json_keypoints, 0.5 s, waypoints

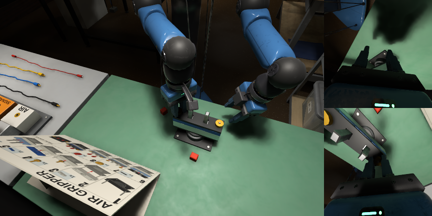R 577 -10 969, 0 0 -100, 58 -81 0, 22. L 547 175 925, -14 -31 -94, 97 17 -20, 50. Base. Camera 913 6 1433, -59 -13 -80, -10 99 -8
{"right": {"points": [577.2, -9.8, 1089.3, 564.5, 7.3, 969.4, 589.1, -27.1, 969.3]}, "left": {"points": [563.5, 212.8, 1037.9, 580.9, 181.1, 918.3, 513.5, 169.2, 932.0]}, "base": [0.0, 0.0, 0.000]}

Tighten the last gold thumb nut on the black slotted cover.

{"right": {"points": [577.8, -9.6, 1088.4, 555.3, 8.4, 968.5, 599.5, -28.1, 968.4]}, "left": {"points": [563.5, 212.8, 1037.8, 581.0, 181.2, 918.2, 513.5, 169.2, 931.9]}}
